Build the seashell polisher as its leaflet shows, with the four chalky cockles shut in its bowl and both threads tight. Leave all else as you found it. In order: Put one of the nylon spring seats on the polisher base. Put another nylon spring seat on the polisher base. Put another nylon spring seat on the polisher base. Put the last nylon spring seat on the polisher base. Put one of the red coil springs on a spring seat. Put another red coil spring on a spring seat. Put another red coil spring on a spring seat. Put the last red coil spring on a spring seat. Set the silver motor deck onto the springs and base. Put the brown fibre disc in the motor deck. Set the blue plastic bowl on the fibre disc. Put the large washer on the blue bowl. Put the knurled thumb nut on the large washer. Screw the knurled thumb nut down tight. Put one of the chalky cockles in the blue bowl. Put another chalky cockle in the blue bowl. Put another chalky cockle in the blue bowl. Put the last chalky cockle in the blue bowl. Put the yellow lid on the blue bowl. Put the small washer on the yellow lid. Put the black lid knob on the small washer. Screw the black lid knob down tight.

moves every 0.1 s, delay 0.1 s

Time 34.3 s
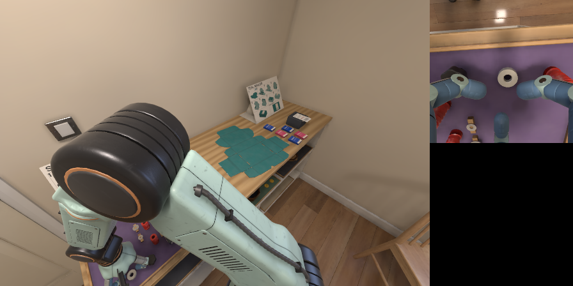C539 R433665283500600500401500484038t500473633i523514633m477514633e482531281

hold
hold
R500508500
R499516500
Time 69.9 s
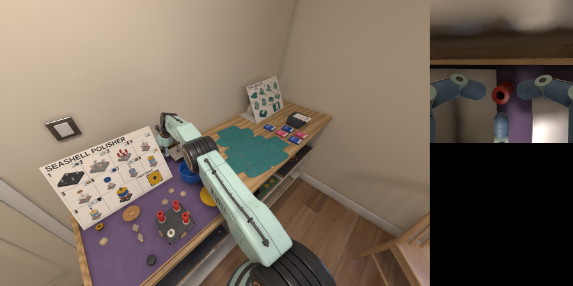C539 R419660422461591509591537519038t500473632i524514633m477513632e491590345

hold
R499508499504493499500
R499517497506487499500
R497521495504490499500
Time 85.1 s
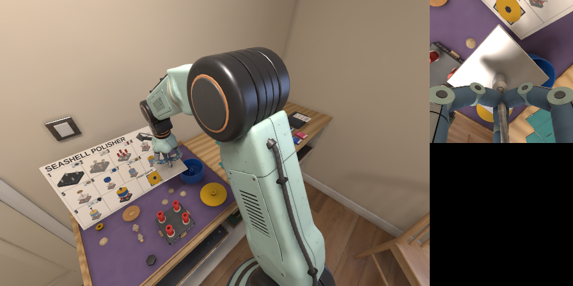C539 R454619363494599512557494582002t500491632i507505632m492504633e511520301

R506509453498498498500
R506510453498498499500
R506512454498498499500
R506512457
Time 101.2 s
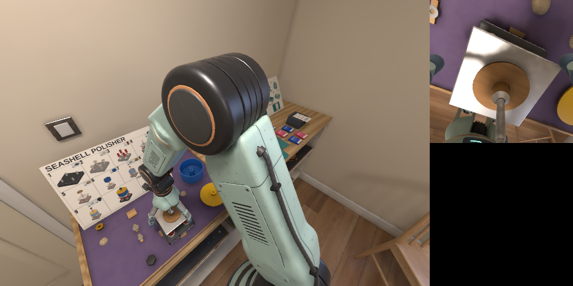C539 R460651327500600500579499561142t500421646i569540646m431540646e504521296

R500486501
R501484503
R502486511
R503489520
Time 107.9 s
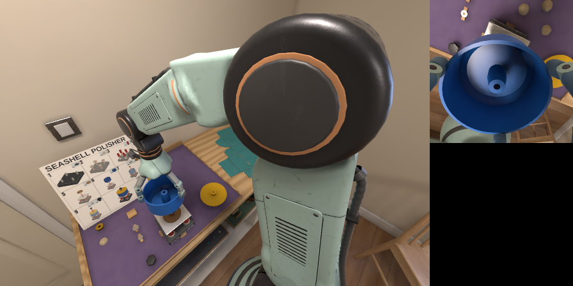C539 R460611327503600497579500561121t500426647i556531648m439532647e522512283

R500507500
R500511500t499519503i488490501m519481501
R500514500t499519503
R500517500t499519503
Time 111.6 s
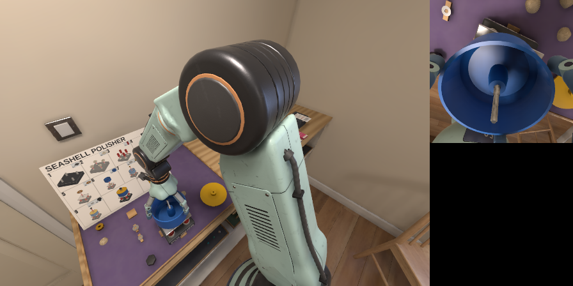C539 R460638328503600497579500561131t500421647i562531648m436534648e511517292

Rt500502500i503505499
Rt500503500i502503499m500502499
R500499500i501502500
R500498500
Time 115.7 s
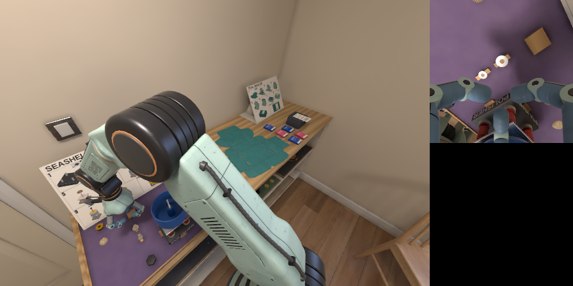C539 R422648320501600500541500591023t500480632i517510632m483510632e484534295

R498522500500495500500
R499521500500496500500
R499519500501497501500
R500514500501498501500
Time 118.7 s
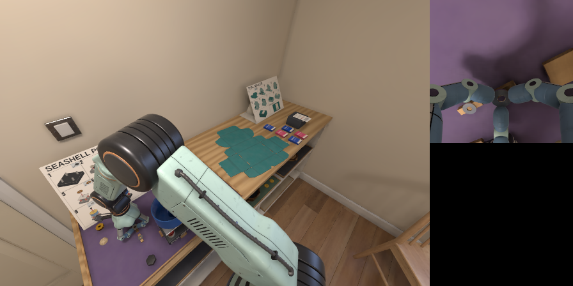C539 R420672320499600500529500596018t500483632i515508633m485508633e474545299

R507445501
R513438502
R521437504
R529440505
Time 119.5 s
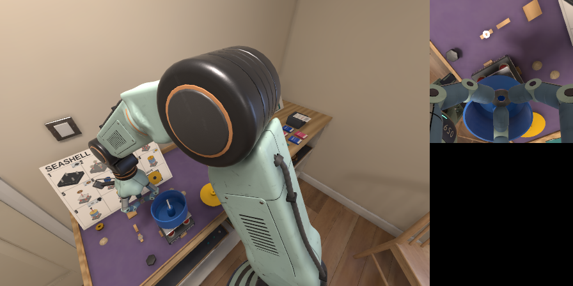C539 R442624323499600500529500596018t500483632i515509633m485508633e506518289

R545494506
R530503504
R514505503
R504502501
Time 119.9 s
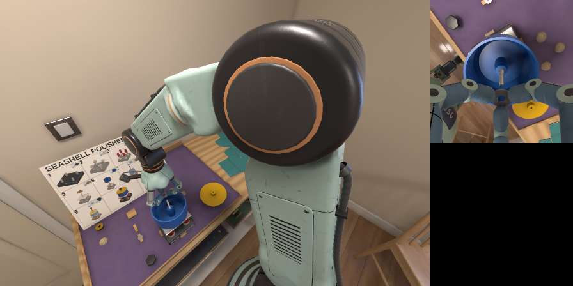C539 R460622326499600500529500596018t500483632i515509632m485508633e520513284

hold
hold
R499507500
R499514500
R499516500
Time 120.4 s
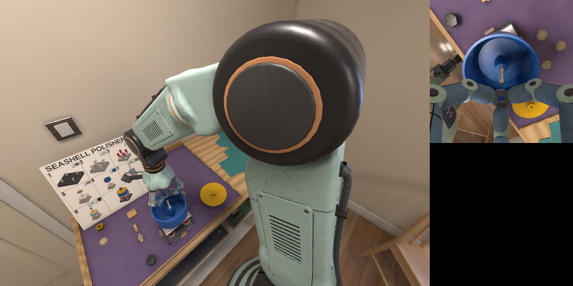C539 R460622326499600500529500596018t500483632i515509632m485508633e519513285

R499513500
R500512500
R501511500
R501513500
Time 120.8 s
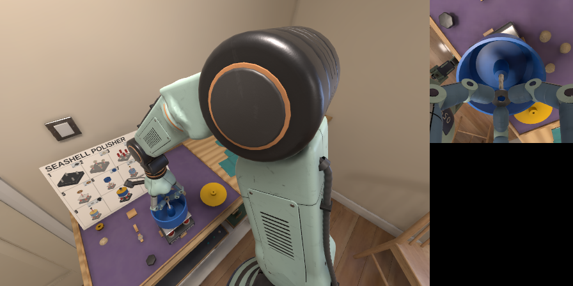C539 R460629326500600500529500596018t500483632i515508632m485508633e516514287

R500516500
R500518500
R500518500
R500517500
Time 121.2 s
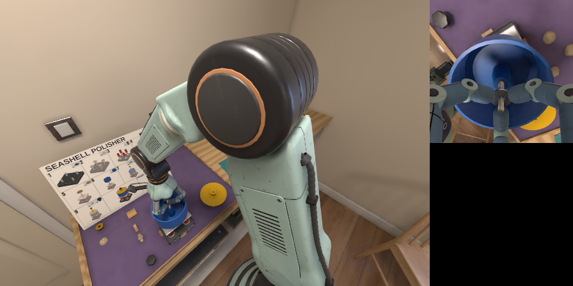C539 R460636326500600500529500596018t500483632i515509632m485508633e513516290

R500514500
R500510500
R500506500
hold
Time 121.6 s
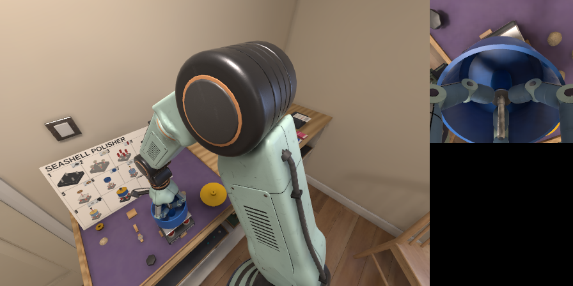C539 R460642326500600500529500596018t500483632i515508632m485508633e510518292

hold
hold
Rt500502499i496498498m504498498
Rt500499500i499500500m501500500
Rt500498500i502501500m498501500
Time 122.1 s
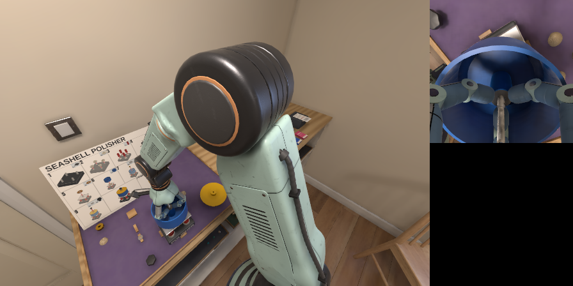C539 R460643326500600500529500596018t500483632i515508632m485508633e509518292

Rt500495500i504502500m496502500
Rt500492500i508505500m492505500
Rt500493500
hold
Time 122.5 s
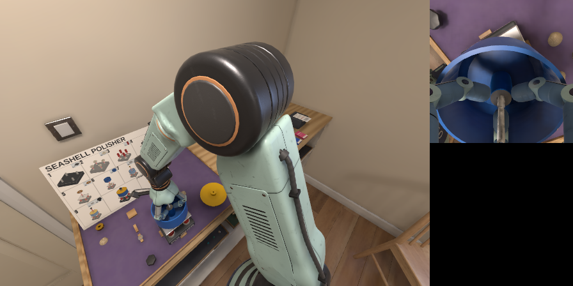C539 R460643326500600500529500596030t500477632i520511632m480511633e509518292

Ri502501500
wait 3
R500499500t500499500
R500494500
R500485500500498500500
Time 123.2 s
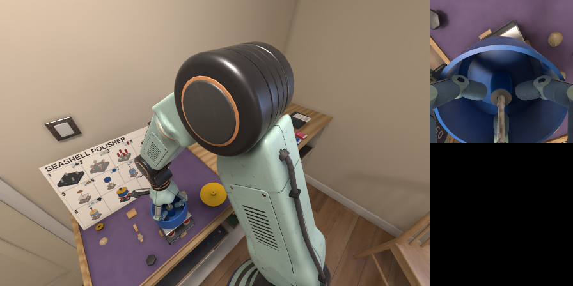C539 R460643326500600500529500596036t500474632i523513633m477513633e509518292

R495474499500490500500
R488461499500479500500
R476460499500469500500
R462470498499462500500
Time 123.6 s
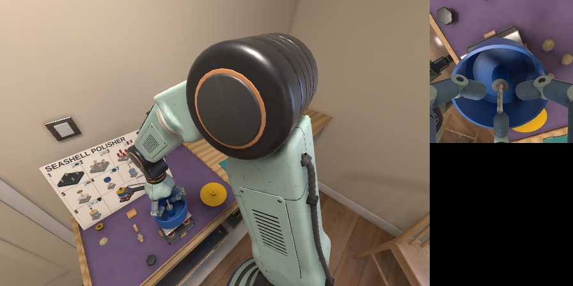C539 R457631326499600500513500599037t500473632i523513633m477513633e514515288

R452483497499457500500
R451495497500455500500
R452503497500454500500
R455508498500454500500
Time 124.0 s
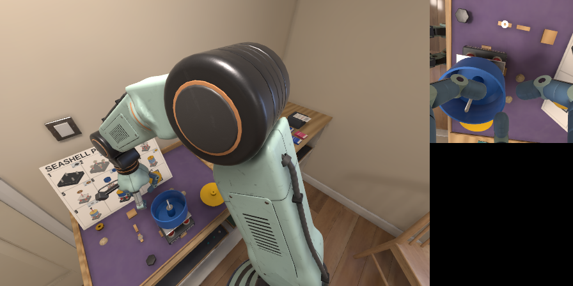C539 R439622324500600500452500588037t500473632i523513633m477513633e506518289

R457512498500454501500
R459515497500454501500
R459518497500453501500
R460520498499454501500
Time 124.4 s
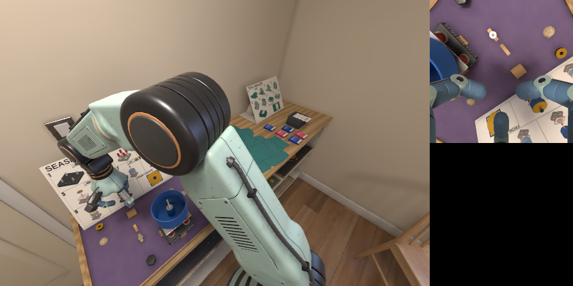C539 R420627323500600500407500536037t500473632i523513633m477513633e491527293

R462522498499455501500
R462525498500454501500
R462528498500453501500
R462532497500453501500
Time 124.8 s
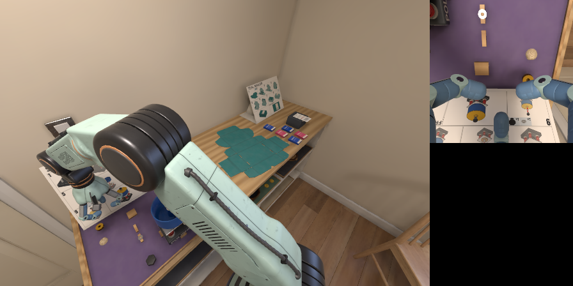C539 R402636321500600499405500468037t500473632i523513633m477513633e477540295

R463539497500455501500
R465546498500456501500
R473545499500463501500
R485537500500475502500
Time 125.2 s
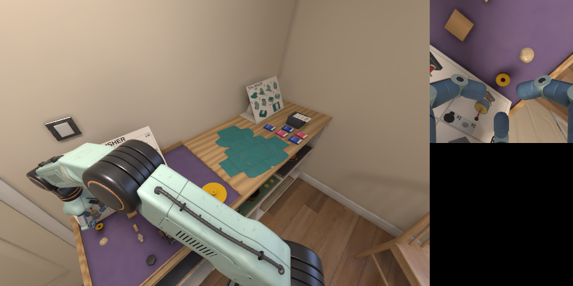C539 R388650320501600499440500420037t500473632i523513633m477513633e463560296

R494524500500486502500
R499510500
hold
hold
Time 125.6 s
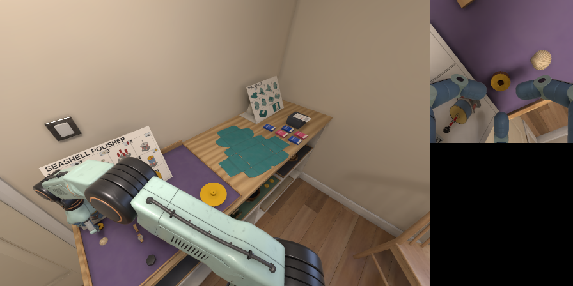C539 R382664319500600499470499404037t500473632i523513633m477513633e459569297

R501512501501495500500
R501523501501491500500
R500525501500494500500
R500519501500498500500
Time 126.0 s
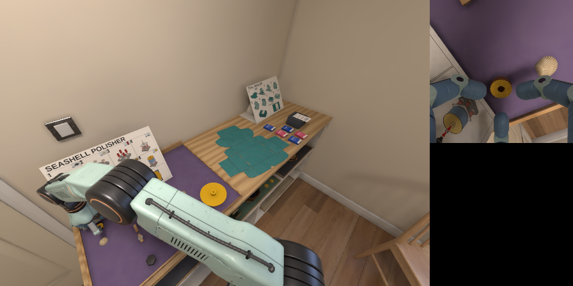C539 R382669320500600500477500403037t500473632i523513633m477513633e458571297

R500511500
R500503500
hold
hold
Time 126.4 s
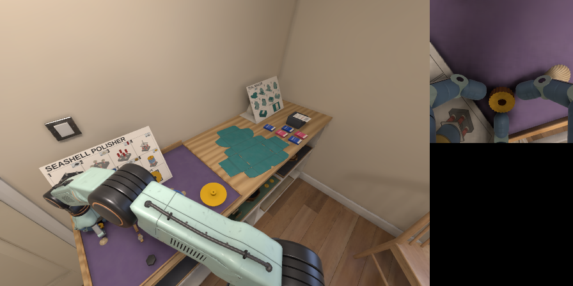C539 R382674320500600500479500402037t500473632i523513633m477513633e457575297

Rt500505500i496498500m504498500
hold
Rt500505500i496498500m504497500
Rt500503500i496497500m504497500
Rt500503500i496497500m504497500
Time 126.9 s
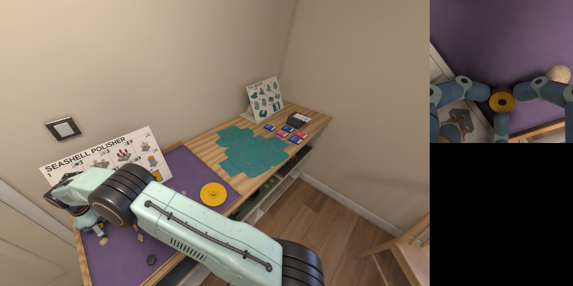C539 R382674320500600500479500402030t500477632i520512633m480512633e457574297

Rt500503500i496497500m501500500
Rt500499500i499500499m502500499
Rt500501498i496498497m505498497
Rt500504497i493496495m509495495
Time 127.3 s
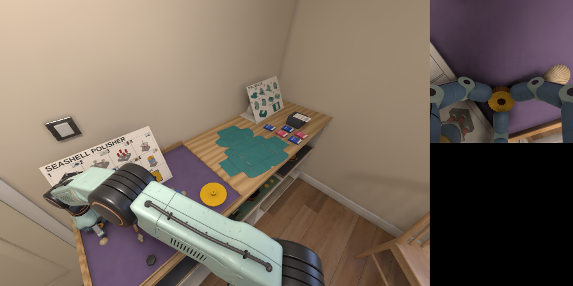C539 R382674320500600500479500402025t500479633i517510633m481510633e457574297

Rt500504498m507496496
hold
R500495500i494497497
R501489500
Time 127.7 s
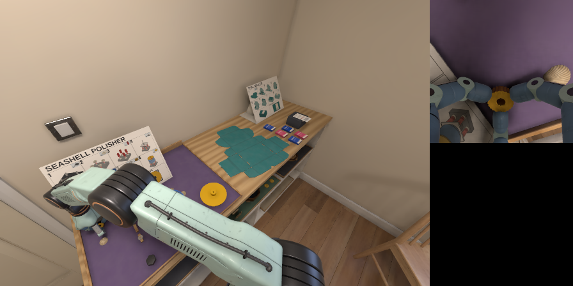C539 R382674320500600500479500402023t500479632i517509632m483509632e457574297

R505479500500497500500t500504498
R513469500500494500500m507497496
R527461502500490500500
R540458503500486500500t500504497i493496496
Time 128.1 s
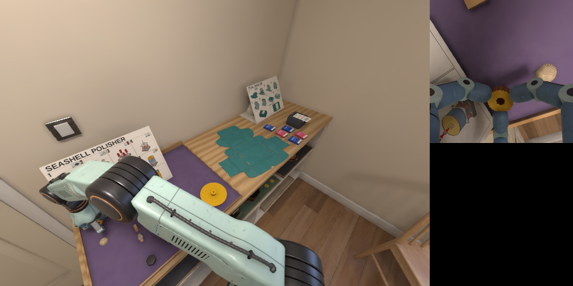C539 R384668320500600500482500402023t500479632i517509632m483509632e460566297

R548459503500483499500t500505497m508496496
R552461503500481499500i492496495m508496495
R554464503499480499500
R555466503499479499500
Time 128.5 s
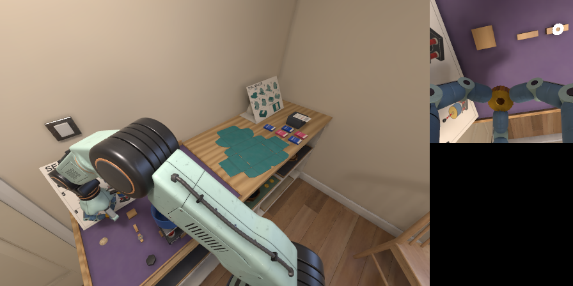C539 R404648322499600501507501400023t500480632i517509632m483509632e475542296

R555468503500478499500
R556468503500478499500
R556471503500480499500
R557472504500481499500
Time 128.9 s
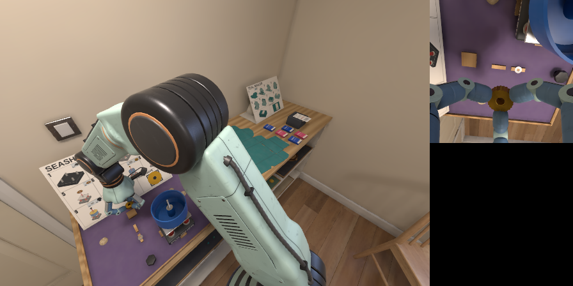C539 R428634324499600501538501408022t500480632i516509632m483509632e495525293

R556474504499484498500
R553477504499486498500
R540485503500490499500
R526493502500495499500
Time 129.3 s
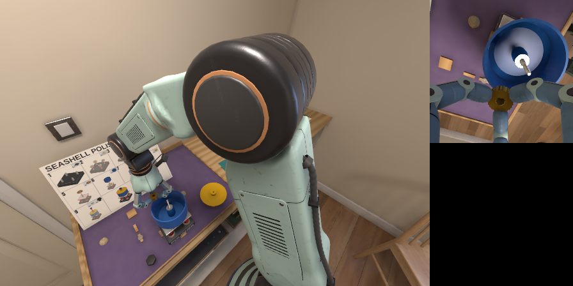C539 R452623326499600500560500420022t500480632i516509632m483509632e515515287

R513497501
R503499500500499499500
hold
hold
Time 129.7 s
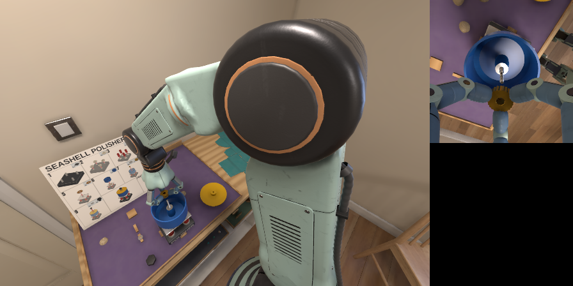C539 R460621326500600500564500423022t500480632i516509632m483509632e520513284

R501504500502498501500t500505497i493495496
R501508500505497502500
R501509500505496502500
R501508499505496502500
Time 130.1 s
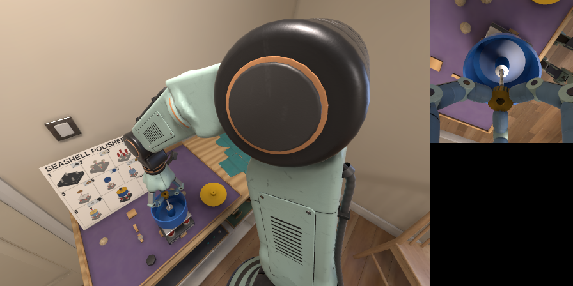C539 R460623326498600504566504425022t500480632i517509632m483509632e520513284

R500507500
R500507500
R500508500
R501509500
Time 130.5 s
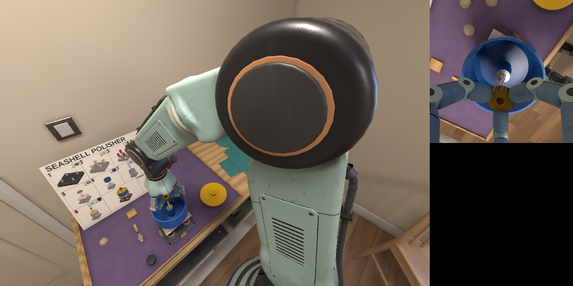C539 R460626326496600508568508427022t500480632i517509632m483509632e520513284

R501512500
R500515500
R500516500
R500516500
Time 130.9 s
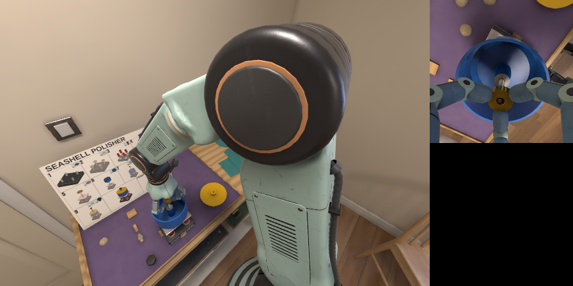C539 R460632326497600508568508427022t500480632i517509632m483509632e517514286

R500515500
R500513499
R500510500
R500505500
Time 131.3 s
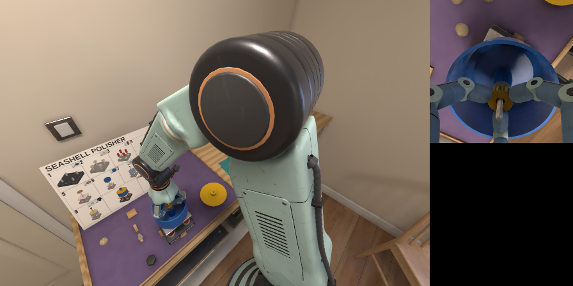C539 R460638326497600508568508427022t500480632i517509632m483509632e514515288

R500502500
Rm507496496
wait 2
Rt500503499i496498498m504498499
Rt500500501i499500500m501500500
Rt500498500i502501500m498501500
Rt500496500i504502500m496502500
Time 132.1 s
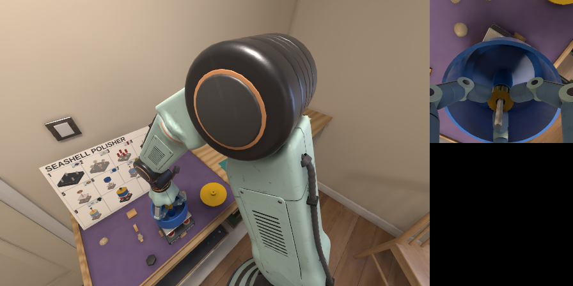C539 R460640326496600508568508427024t500479632i517509632m483509632e513516289

Rt500496500
Rt500497500
Rt500499500i502502500m498502500
hold
R500501500498501499500
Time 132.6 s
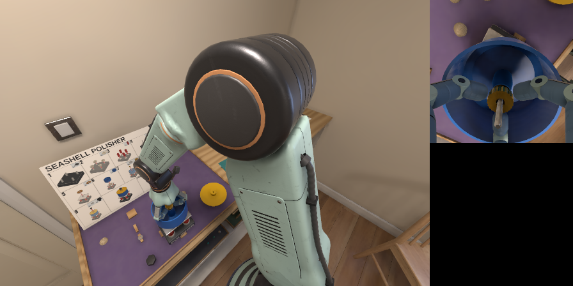C539 R460640326496600508568508427032t500475632i521511632m479511632e513516289

R499501501493503497500
R499501502492503497500
R499501501
hold
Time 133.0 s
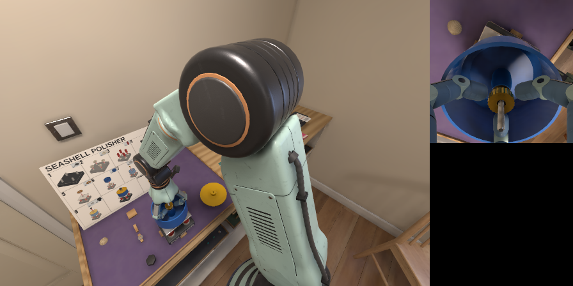C539 R460640326500600501566501425034t500475632i522512632m478512632e511517291

hold
hold
R500500500500501500500t500506500i496498500m504498500
R500500500500502500500
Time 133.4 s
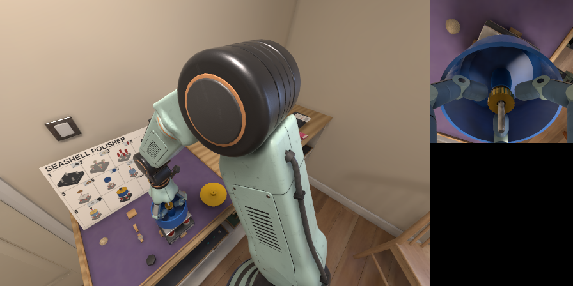C539 R460640326500600500566500425034t500475632i522512632m478512632e510517291

R500500500500503500500i496498500
R500500500500506500500t500498500i496498500m504498500
R500500500500524500500t500498500i499500500m501500500
R500500500500544499500t500501499i496498498m503498498
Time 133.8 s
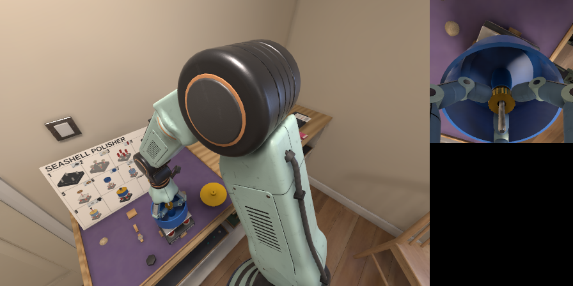C539 R460640326500600500563500422026t500480632i519510632m482511632e511517291

R499500500500553499500t500505497i493497495m506496495
R499500500501555500500t500507496i491496494m508494494
R500500500501555500500t500505497
R500500500500555500500t500506498i491496496m507495496
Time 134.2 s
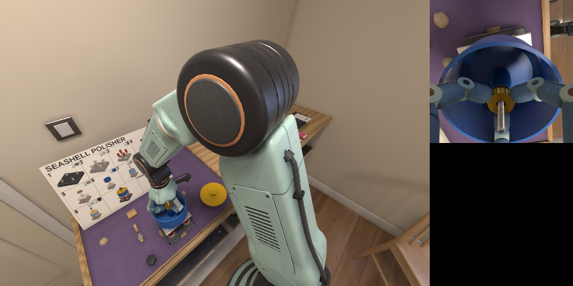C539 R460641326500600500493500400023t500480631i517509631m484510631e510517291

R500499500500554499500i492496496
R500499500500554499500
R500500500500555500500m508495496
R500500500500555500500
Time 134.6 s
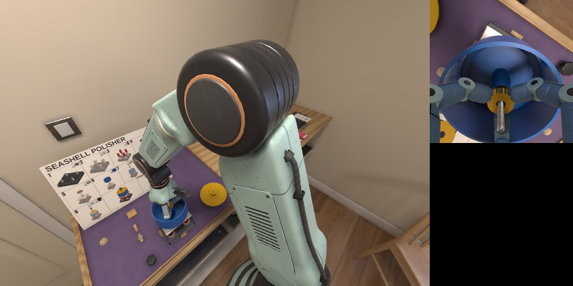C539 R460641326501600500421500438022t500480632i517509632m484510631e510517291

R500500500500555500500
R500500500501555499500
R500500500501555499500
R500500500500554500500
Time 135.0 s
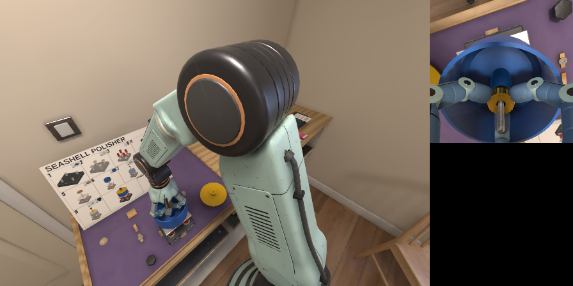C539 R460641326500600500400500506022t500480632i517509632m484510632e510517291

R500500500500554500500
R500500500500556500500
R500500500501555500500
R500500499501554500500
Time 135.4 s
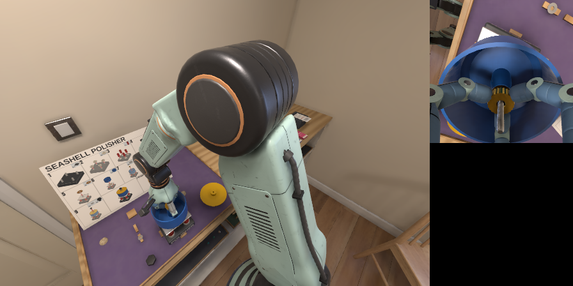C539 R460641326500600499446501584022t500480632i517509632m484510632e510517292

R500500499500555500500
R500500500500556500500
R500500500500556499500
R500500500500555499500
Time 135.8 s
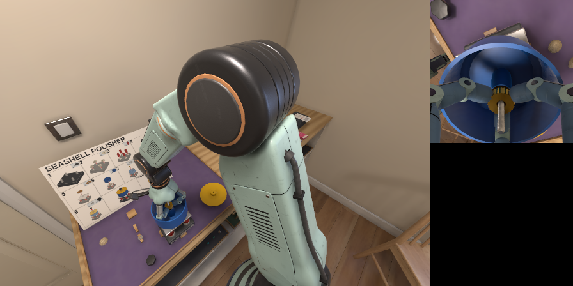C539 R460641326500600500515500599022t500481632i517509632m484511632e510517291

R500500500501555500500t500505497i491497495
R500500500501555500500
R500500499500554500500
R499500500500554499500
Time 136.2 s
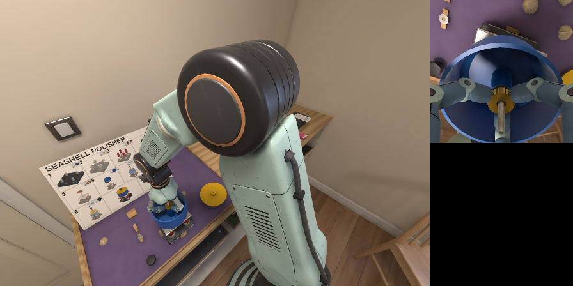C539 R460641326500600500584500555022t500481632i517509632m484511632e510517292

R500500500500554499500
R500500500501551500500
R500500500501532500500
hold
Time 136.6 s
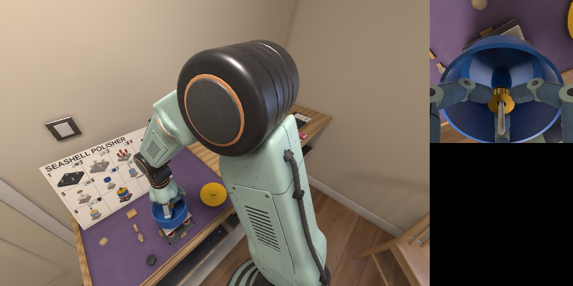C539 R460641326500600500594500467022t500481632i517509632m484511632e510517292

hold
hold
R499500500500498500500t500503499i496498498m504497498
R499501500500493500500t500501500i499500500m501500500
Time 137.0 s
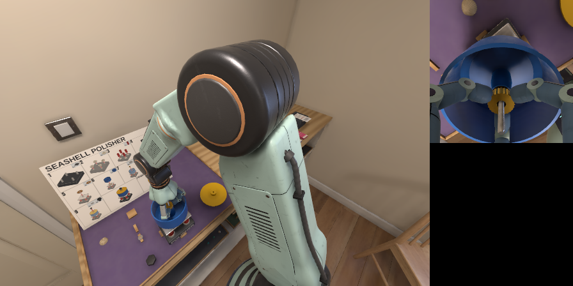C539 R460641326500600500591500459022t500481632i517509632m484511632e510517291

R500501500500474500500t500498500i502501500m498501500
R500501500499455500500t500495500i503501500m497502500
R500501500499446500500t500496500
R500500500500446500500
